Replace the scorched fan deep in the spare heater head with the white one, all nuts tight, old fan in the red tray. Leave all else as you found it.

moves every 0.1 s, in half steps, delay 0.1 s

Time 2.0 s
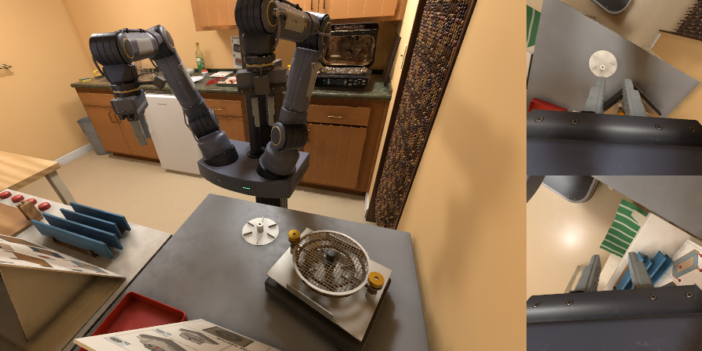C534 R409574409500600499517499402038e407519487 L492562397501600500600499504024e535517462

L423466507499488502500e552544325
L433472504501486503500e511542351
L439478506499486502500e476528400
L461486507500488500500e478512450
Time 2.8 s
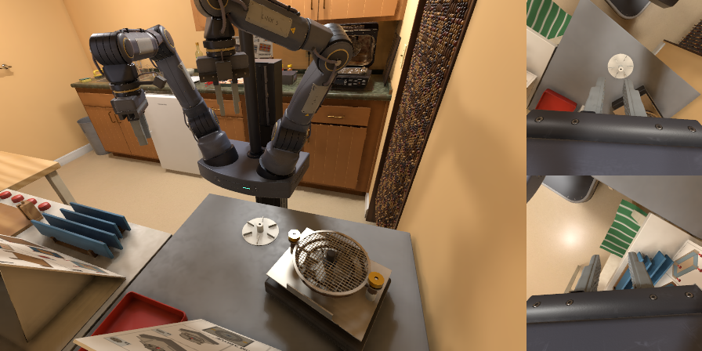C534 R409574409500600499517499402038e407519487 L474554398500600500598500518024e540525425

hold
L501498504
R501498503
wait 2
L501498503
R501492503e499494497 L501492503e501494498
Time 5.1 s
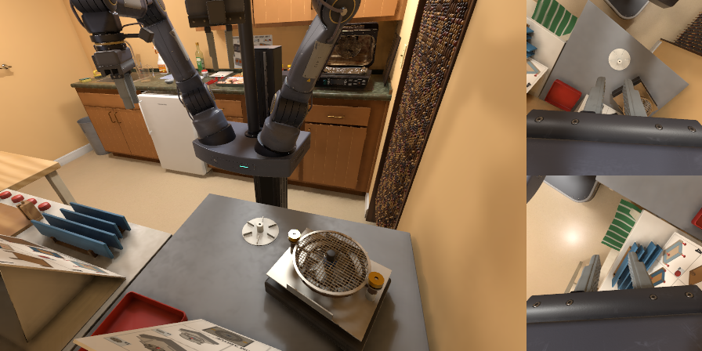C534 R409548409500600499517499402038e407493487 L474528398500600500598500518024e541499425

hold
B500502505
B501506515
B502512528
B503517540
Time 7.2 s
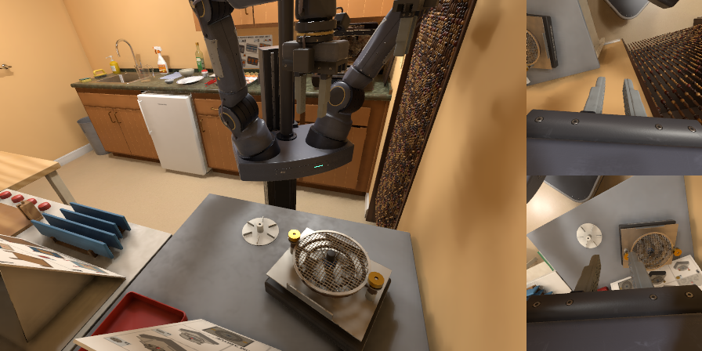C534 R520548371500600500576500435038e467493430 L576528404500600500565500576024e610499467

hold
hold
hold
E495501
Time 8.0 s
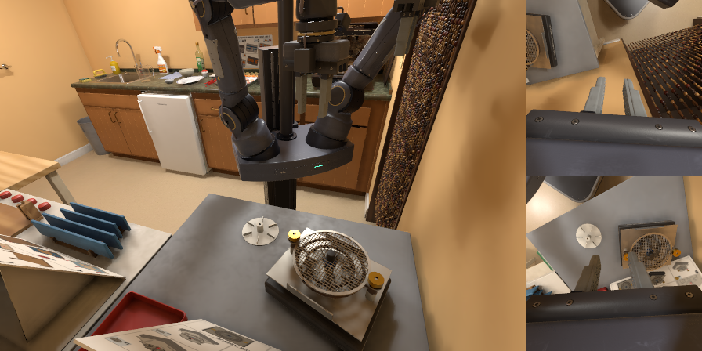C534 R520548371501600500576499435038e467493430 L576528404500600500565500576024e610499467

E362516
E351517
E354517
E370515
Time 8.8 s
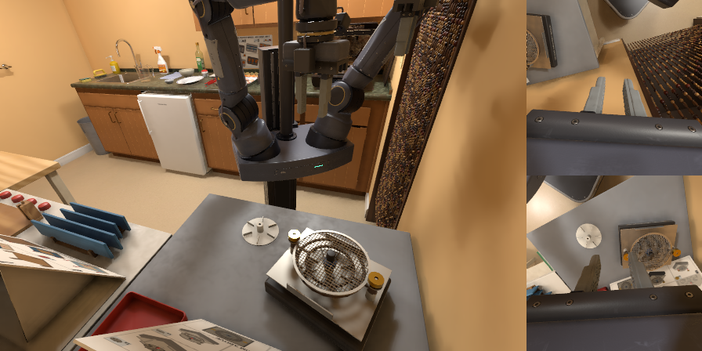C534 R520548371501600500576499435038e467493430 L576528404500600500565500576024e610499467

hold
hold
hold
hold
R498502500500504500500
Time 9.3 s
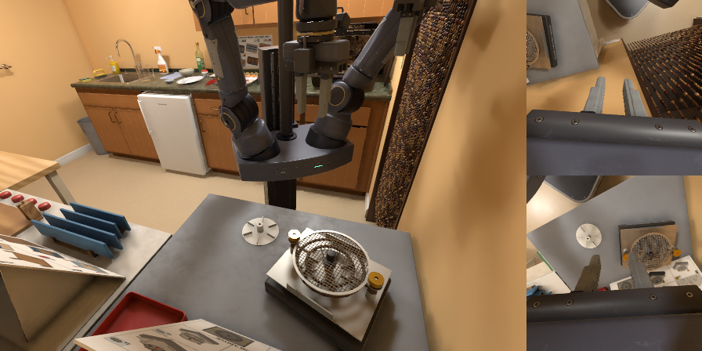C534 R520548371501600500576499435038e467493430 L576528404500600500565500576024e610499467

R493518491500522500500
R488540479500544500500
R482564464500554500500
R479580454500556500500
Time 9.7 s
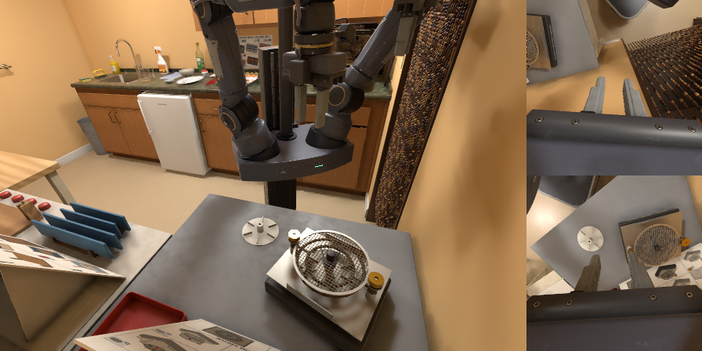C534 R518554368500600500561500421038e468493429 L576528404500600500565500576024e610499467

R476592448500558500500
R476592446500558500500
R476590446500556500500
R476592448500556500500
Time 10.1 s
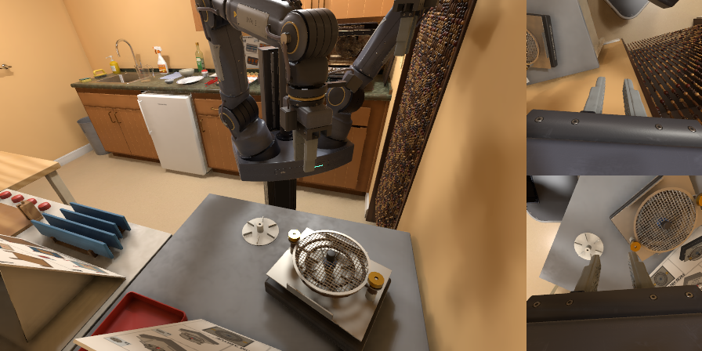C534 R513573357500600500524500403038e473496423 L576528404500600500565500576024e610499467

R476590448498556500500
R478586450498556498500
R481570458498554498500
R485550472498552500500
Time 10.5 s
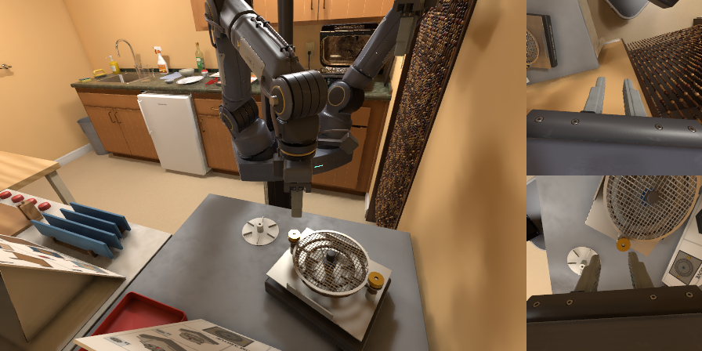C534 R509592346500600500483501402038e479501413 L576528404500600500565500576024e610499467

R492524487498532500500
R498508496
hold
R498498502500500500500
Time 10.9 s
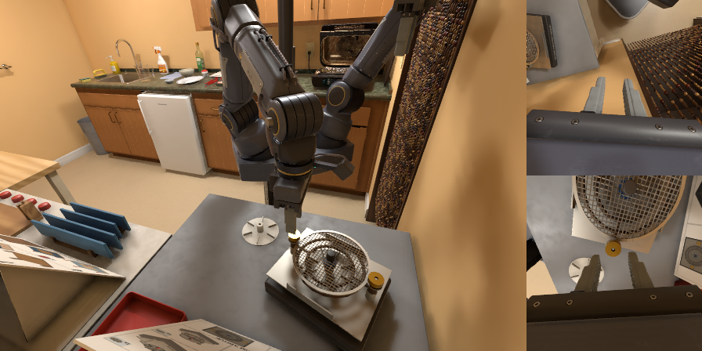C534 R507597342500600500464500407038e482504409 L576528404500600500565500576024e610499467

hold
R500500502
R500516504
R502532504
R500542504
R500542502
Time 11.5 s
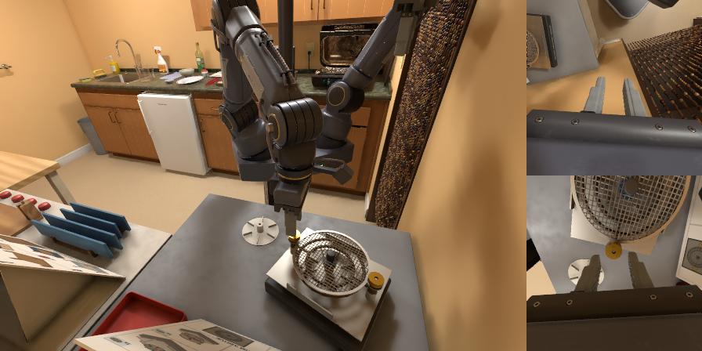C534 R508601343500600500464500407038e483505408 L576528404500600500565500576024e610499467

R498534502
R498522502
R498510502
hold
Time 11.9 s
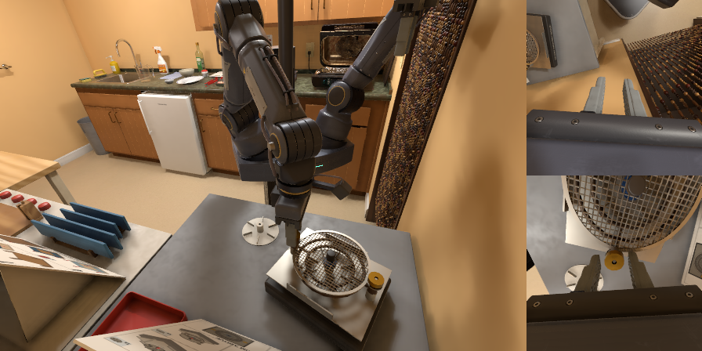C534 R508608343500600500464500407038e484507405 L576528404500600500565500576024e610499467

hold
R500498502500500500462
hold
hold
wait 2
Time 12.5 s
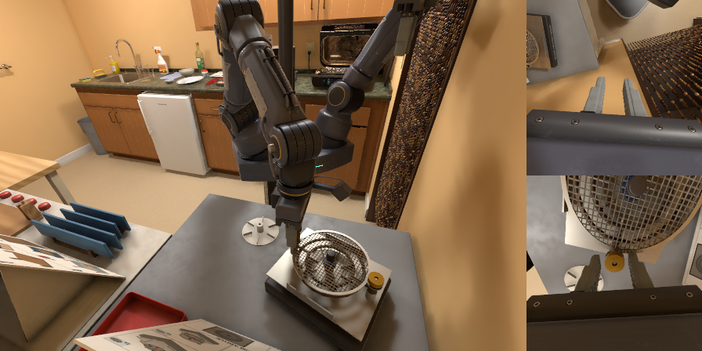C534 R508609343500600500464500407035e484507405 L576528404500600500565500576024e610499467

R498498502
hold
hold
R498498502500472500500
R498498502500442500500
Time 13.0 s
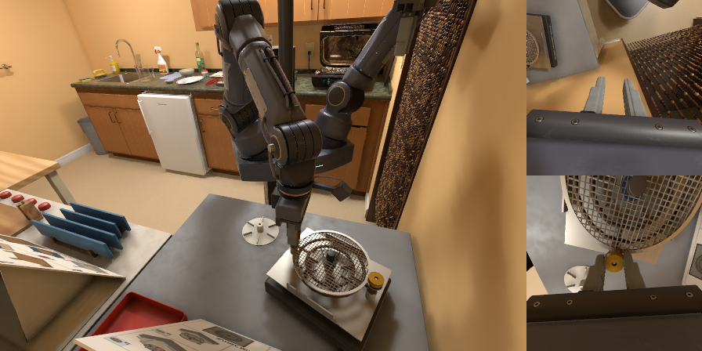C534 R508608343500600500464500407024e484507405 L576528404500600500565500576024e610499467

R498498502500414500500
R498498502500394500500
R498498502500386500500
R498498502500386500500
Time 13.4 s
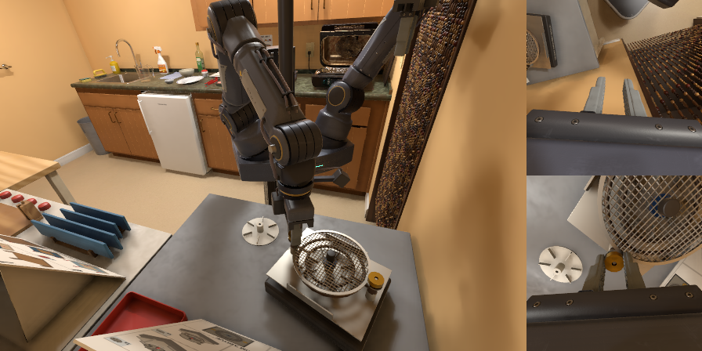C534 R508608343500600500521500402024e480508403 L576528404500600500565500576024e610499467

R498498502500386500500
R498498502500384500500
R498498502500386500500e466514486
R498498502500386500500
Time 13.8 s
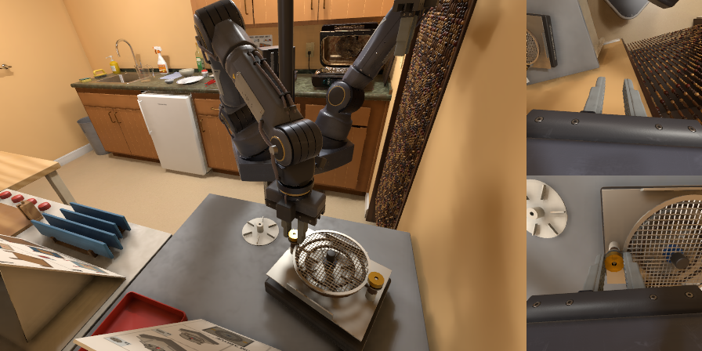C534 R508608343500600500586500450024e473509401 L576528404500600500565500576024e610499468

R498498502500386500500
R498498502500386500500
R498498502500384500500
R498498502500386500500
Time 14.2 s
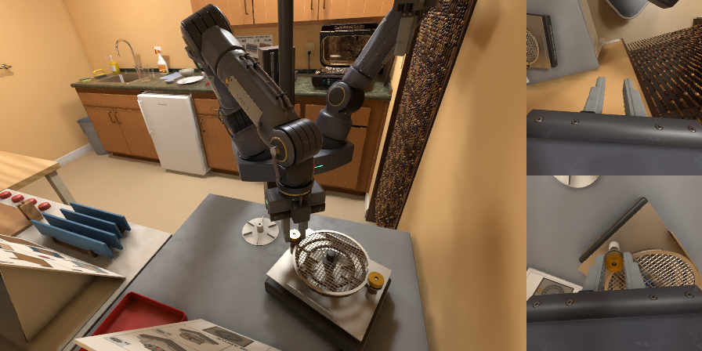C534 R508608343500600500595500530024e467512399 L576528404500600500565500576024e610500467

R498498502500388500500
R498498502500384500500
R498498502500386500500
R498498502500386500500
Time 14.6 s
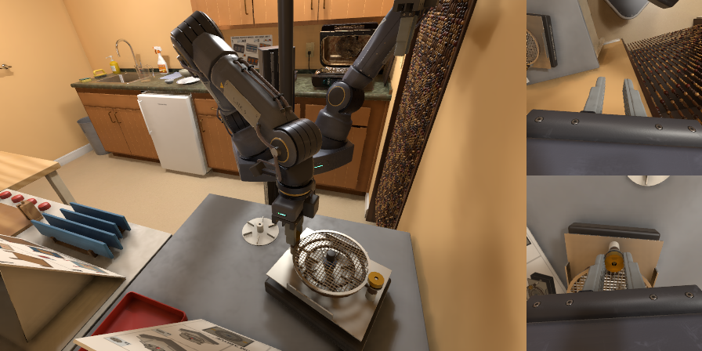C534 R508608343500600500542500591024e462515397 L576528404500600500565500576024e610500467

R498498502500384500500
R500498502498386500500e474522485
R500498502498384500500
R500498502500388500500
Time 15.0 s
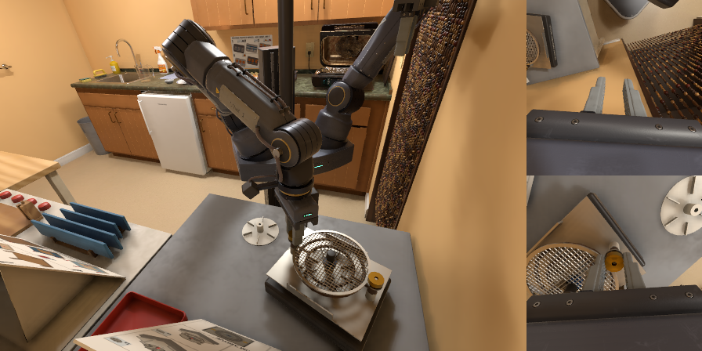C534 R508608343500600500462500592024e457518394 L576528404500600500565500576024e610499467

R500498502500404500500
R498498502500424500500
R498498502500456500500
hold
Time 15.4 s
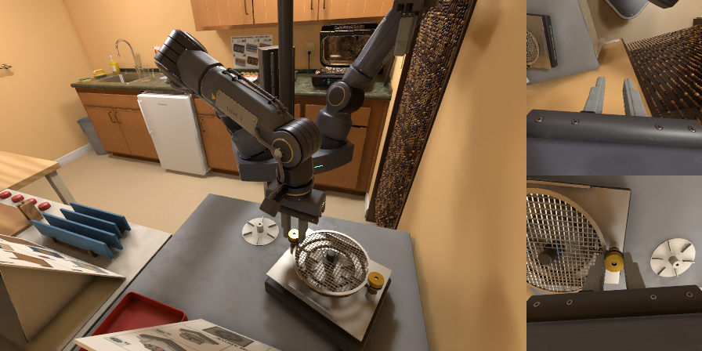C534 R508608343500600500411500546024e453522392 L576528404500600500565500576024e610499467

hold
R500498502500500500500
R500498502500500500510
hold
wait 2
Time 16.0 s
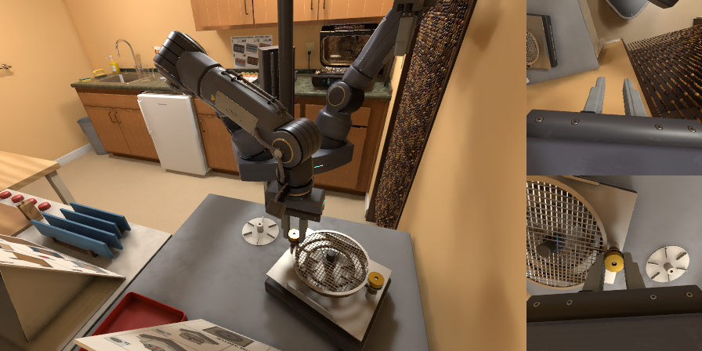C534 R508608343500600500408500539024e453522392 L576528404500600500565500576024e610499467

hold
hold
R498500502500506500500
R498500502500536500500
R500498502500570500500
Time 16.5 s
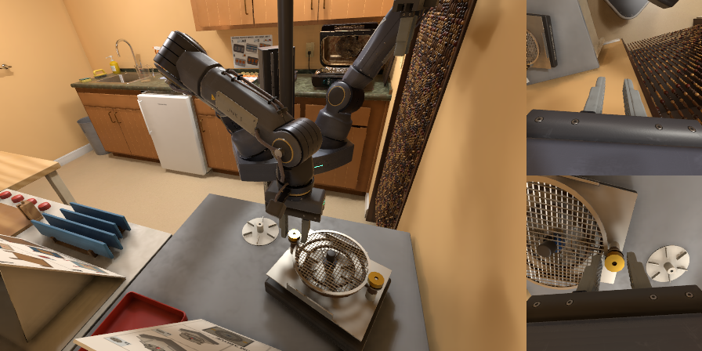C534 R508608343500600500409500541034e453522392 L576528404500600500565500576024e610499467

R500496502498596500500
R500498502498608500500
R500498502500614500500
R500498500500614498500
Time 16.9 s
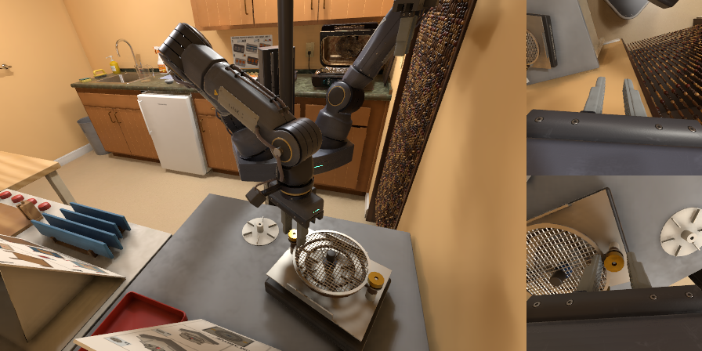C534 R508608343500600500451500587034e457518394 L576528404500600500565500576024e610499467

R498498500500616498500
R498498502500616500500e519488506
R500498504500614500500
R500498502500614500500
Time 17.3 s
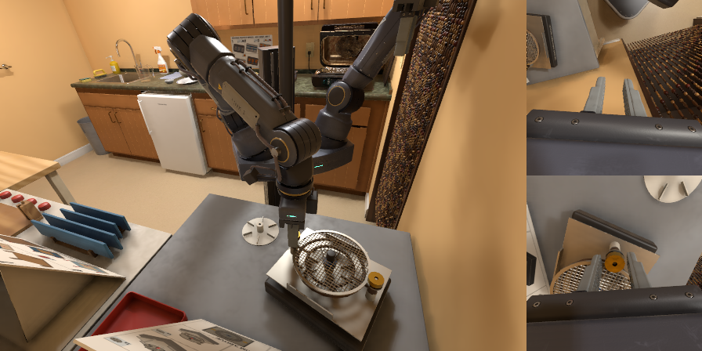C534 R508608343500600500531500595034e461515396 L576528404500600500565500576024e610499467

R500498502500616500500
R500498502500614500500
R500498502500616498500
R498498502500616498500
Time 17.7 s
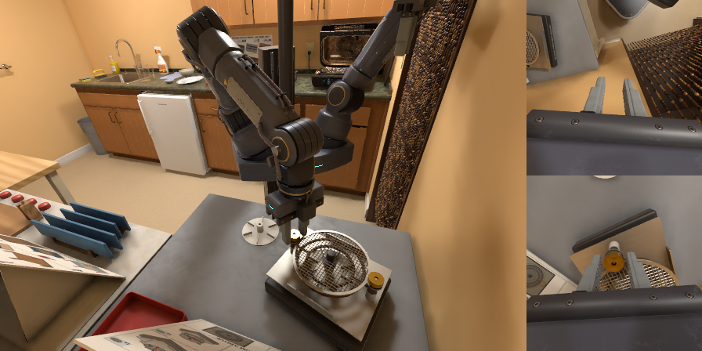C534 R508608343500600500591500541034e467512398 L576528404500600500565500576024e610499467

R498498502500614500500
R500500502500614500500
R500500502500616500500
R498498502500614500500
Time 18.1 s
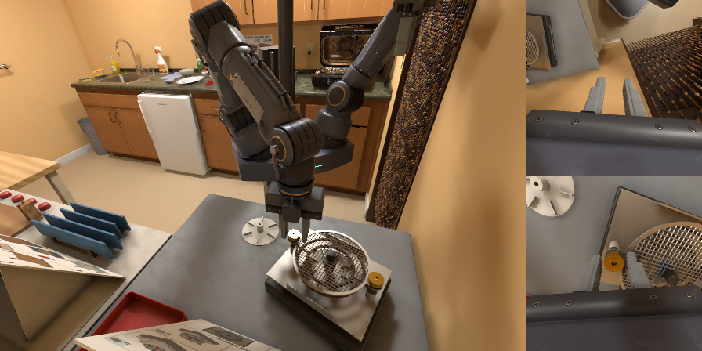C534 R508608343500600500592500460034e473510401 L576528404500600500565500576024e610499467

R498498502500614500500e523496507
R500498502500616498500
R498498502500616498500
R498498502500612500500
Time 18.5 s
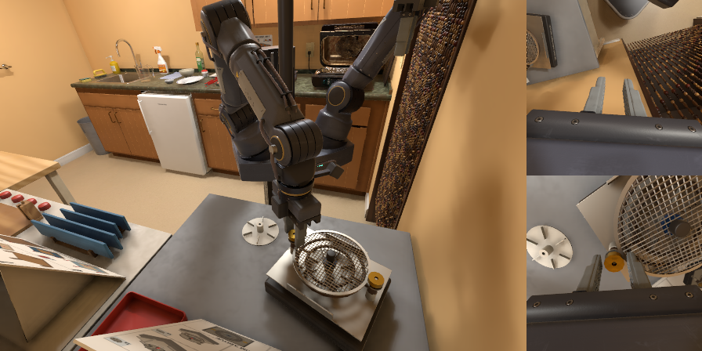C534 R508608343500600500531500405034e478508403 L576528404500600500565500576024e610499467

R500500502500614500500
R500500502500614500500
R498498502500602500500
R498498502500588500500
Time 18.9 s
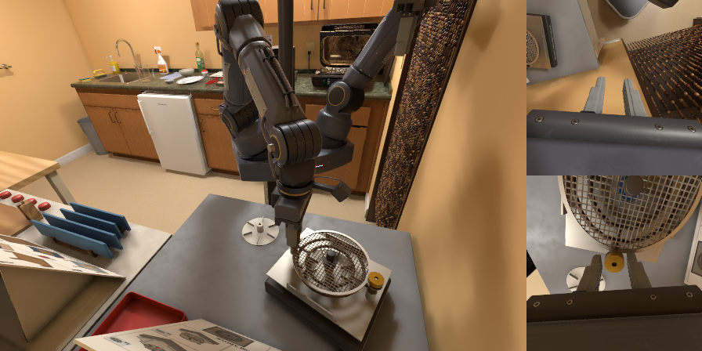C534 R508608343500600500452500412034e485507405 L576528404500600500565500576024e610499467

R500498502500554500500
R500498502500520500500
hold
R498500502500500500466
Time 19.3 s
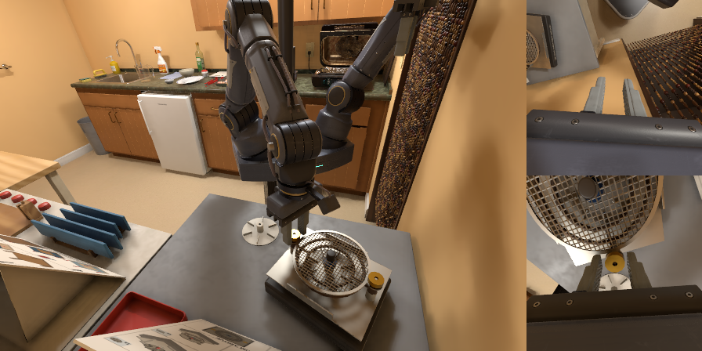C534 R508608343500600500420500440034e489507407 L576528404500600500565500576024e610499467

hold
hold
hold
hold
R500498502
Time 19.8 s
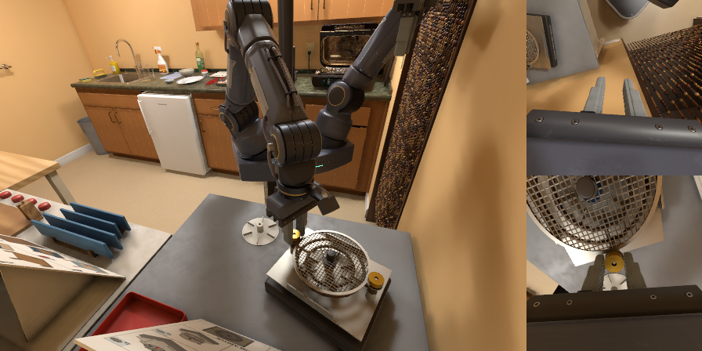C534 R508608343500600500420500440026e489507406 L576528404500600500565500576024e610499467

R500498502500494500500
R500498502500464500500
R500498502500428500500
R500498502500404500500
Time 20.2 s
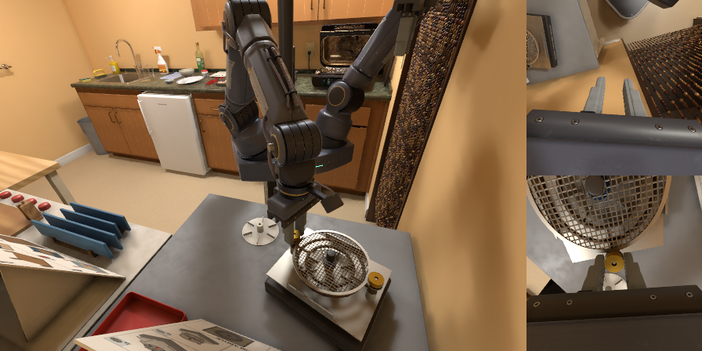C534 R508608343500600500431500428026e489507406 L576528404500600500565500576024e610499467

R500498502500390500500
R498498502500388500500
R498498502500386500500
R500498502500384500500e460508485
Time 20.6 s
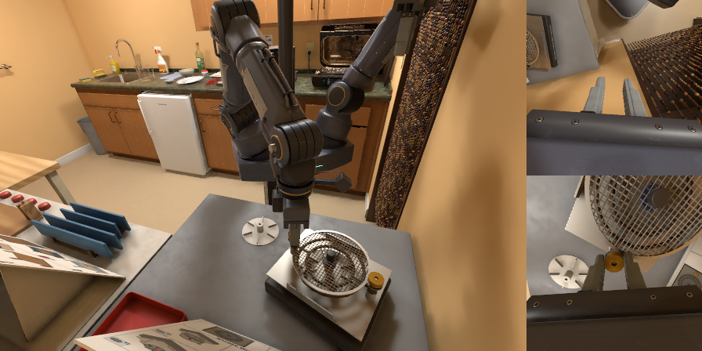C534 R508608343500600500502500400026e482508404 L576528404500600500565500576024e610499467

R500498502500384500500
R500498502500386498500
R500498502500386500500
R500498502500386500500
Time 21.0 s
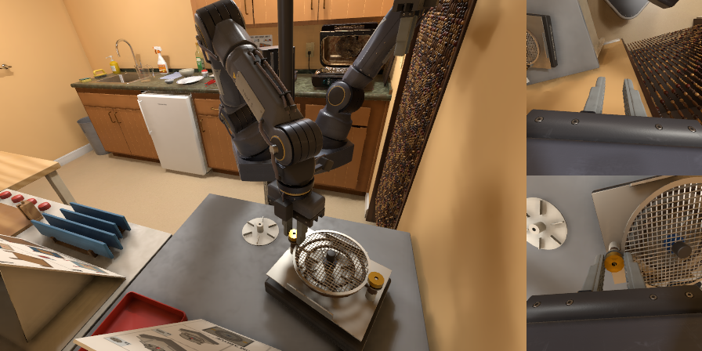C534 R508608343500600500576500435026e475509402 L576528404500600500565500576024e610499467

R500498500500386500500
R500498500500386500500
R500498500500384500500
R500498500500384500500
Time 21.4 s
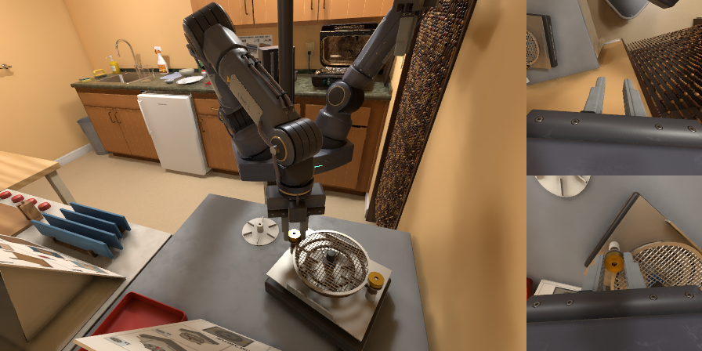C534 R508608343500600500599500512026e469511399 L576528404500600500565500576024e610499467

R500498500500384500500
R500498502500386500500
R500498502500384500500
R500498502500386500500
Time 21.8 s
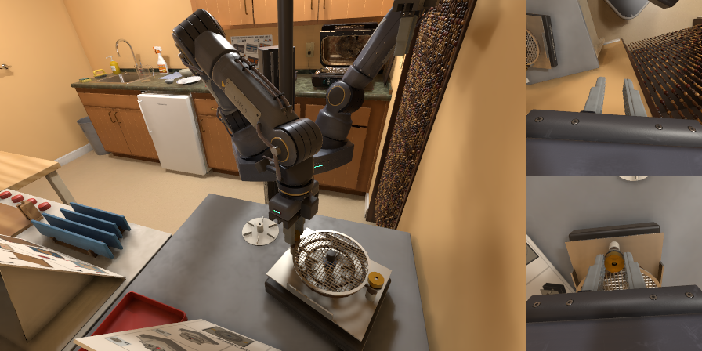C534 R508608343500600500557500582026e464514397 L576528404500600500565500576024e610499467

R500498502500386500500e472520485
R500498502500386500500
R500498502500382500500
R500498502500384500500
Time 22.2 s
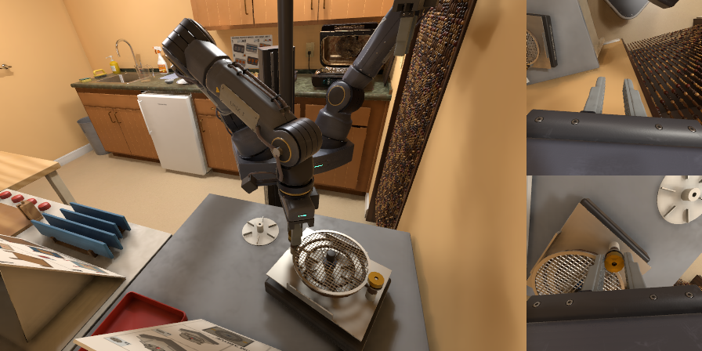C534 R508608343500600500478500598026e458517395 L576528404500600500565500576024e610499468

R500498502500388500500
R500498502500396500500
R500498502500412500500
R500498502500446500500
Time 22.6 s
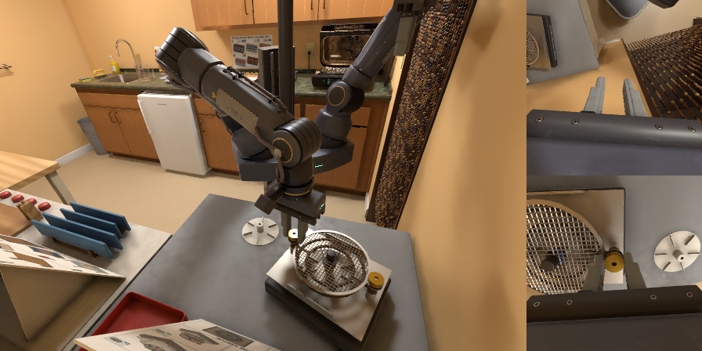C534 R508608343500600500416500554026e454521393 L576528404500600500565500576024e610499468

R500498502500478500500
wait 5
R502498502
hold
hold
R502496502500500500510
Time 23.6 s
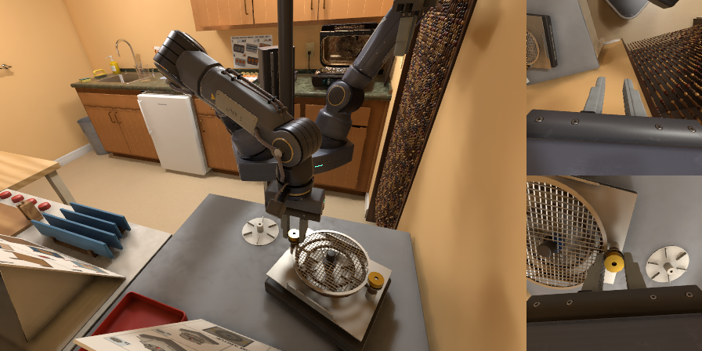C534 R508608343500600500408500539026e453522392 L576528404500600500565500576024e610499468

R502496502500500500508
hold
hold
hold
hold
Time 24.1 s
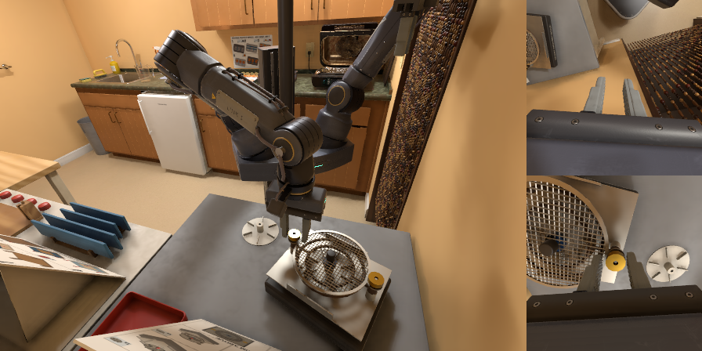C534 R508608343500600500408500539034e454522392 L576528404500600500565500576024e610499467

R498500502500520500500
R498500502500554500500
R498498504500584500500
R500498504500604500500e515488508
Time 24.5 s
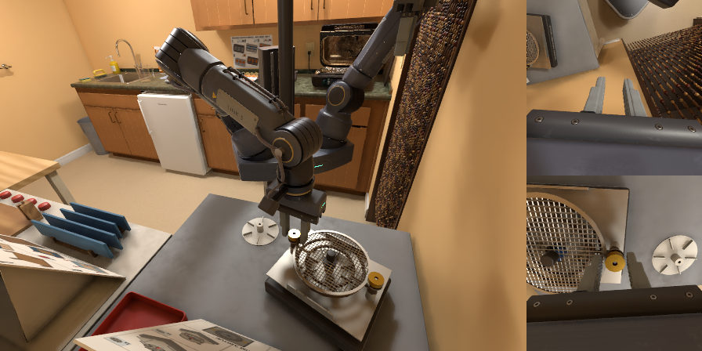C534 R508608343500600500421500562034e454521393 L576528404500600500565500576024e610499468

R500498502500610500500
R500498500500614500500
R500498500500614500500
R498498502500614500500
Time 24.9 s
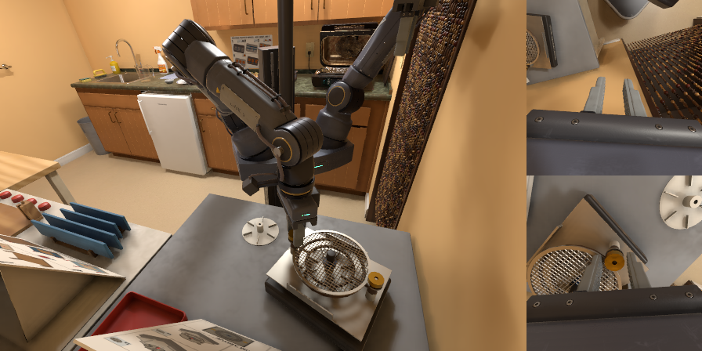C534 R508608343500600500490500599034e458518395 L576528404500600500565500576024e610499467

R498498502500614500500
R500498504500614500500
R500498502500614500500
R500498502500614500500
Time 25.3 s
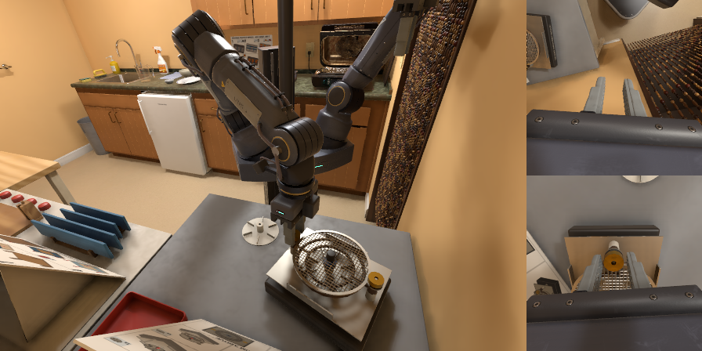C534 R508608343500600500567500574034e463514397 L576528404500600500565500576024e610499467

R498498502500614500500
R498500502500616500500e521490508
R500500502500614500500
R500498502500614500500
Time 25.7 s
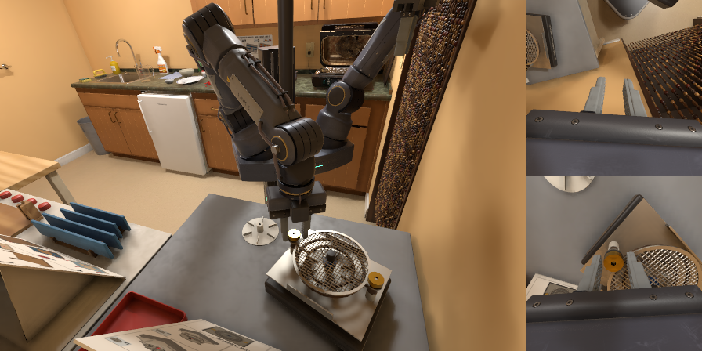C534 R508608343500600500600500501034e469511399 L576528404500600500565500576024e610499467

R500498502498616500500
R498498502498614500500
R498498502500614498500
R500498502500614498500
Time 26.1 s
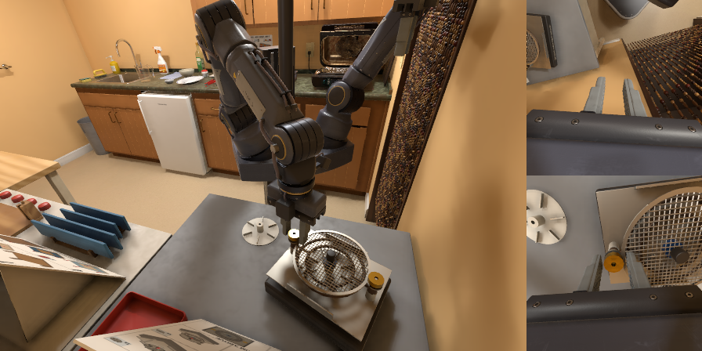C534 R508608343500600500568500426034e475509402 L576528404500600500565500576024e610499467

R500498502500614500500
R500498502500614500500
R498500502500614500500e527498507
R498500502500616500500
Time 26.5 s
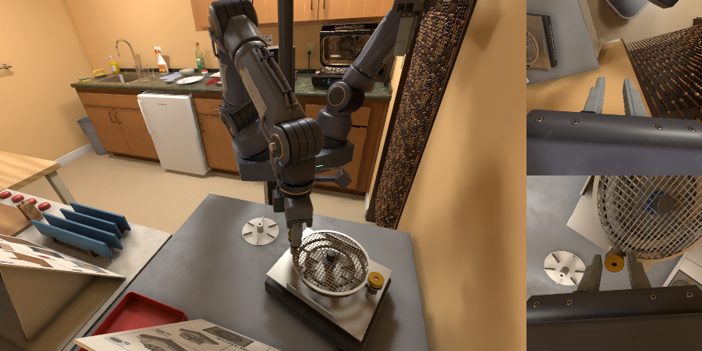C534 R508608343500600500491500400034e481508404 L576528404500600500565500576024e610499467

R498500502500608500500
R500498502500598500500
R500498502500574500500
R498498500500536500500
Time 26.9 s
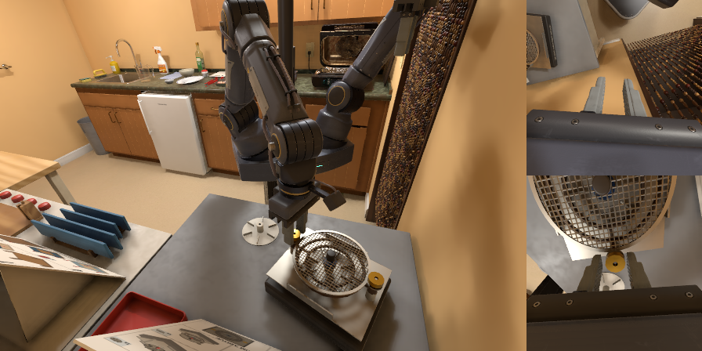C534 R508608343500600500425500434034e487507406 L576528404500600500565500576024e610499467

hold
R498498502
R498498502498498500467
hold
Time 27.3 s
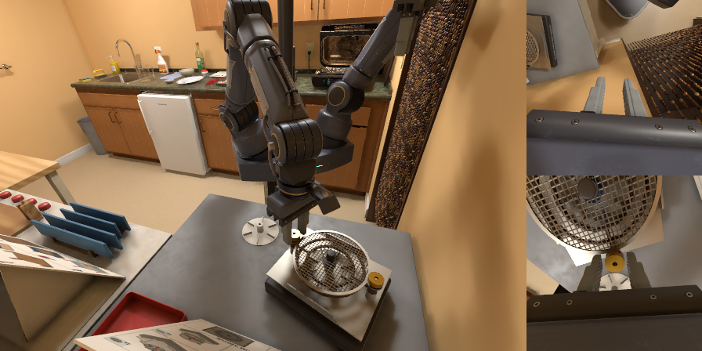C534 R508608343500600500420500441034e489507406 L576528404500600500565500576024e610499467

hold
R500500502
hold
hold
R500500504502480500500
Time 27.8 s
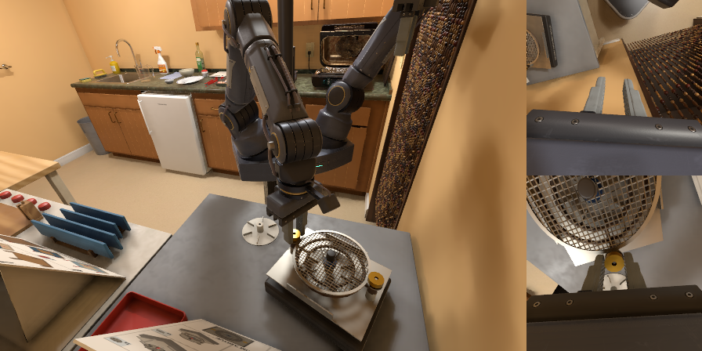C534 R508608343500600499420500440026e489507407 L576528404500600500565500576024e610499467

R500500504502446500500
R500500504500414500500
R500500504500396500500
R500500502500386500500
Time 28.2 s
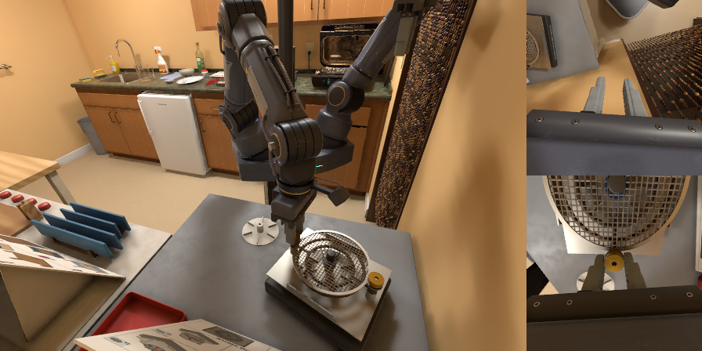C534 R508608343500600500453500412026e486507406 L576528404500600500565500576024e610499467

R500500502500386500500
R500500502500386500500
R500500502500384500500
R500500502500386500500e464512484
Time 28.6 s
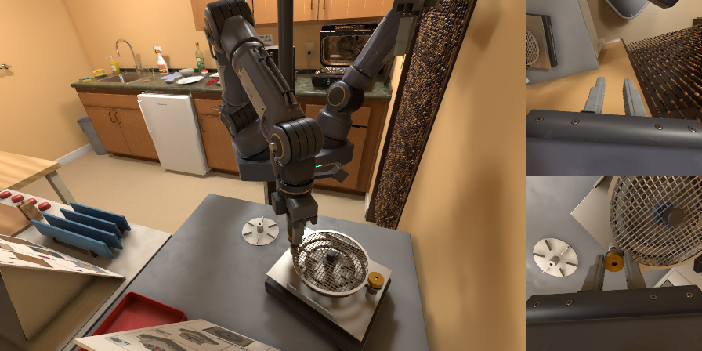C534 R508608343500600499534500406026e479508404 L576528404500600500565500576024e610499467

R500500502500386500500
R500500502502386500500
R500500502502384500500
R500500502500386500500
